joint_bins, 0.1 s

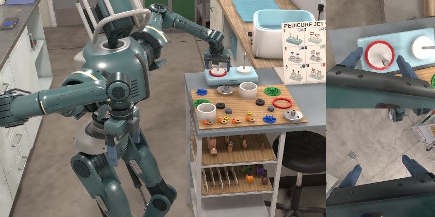R joints 14 111 10 120 -59 100 -148, 300 -376 291, 0 0 -100, 0 100 0, 110. L joints 78 117 -94 118 63 -80 -74, 202 616 76, -7 42 -91, 99 17 0, 93. Torso joints 427. Base. Camera 873 -1181 1040, -41 74 -53, 89 46 -4

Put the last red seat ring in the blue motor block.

128 129 129 127 129 128 128 255 132 131 143 129 136 113 120 215 127 128 128 128
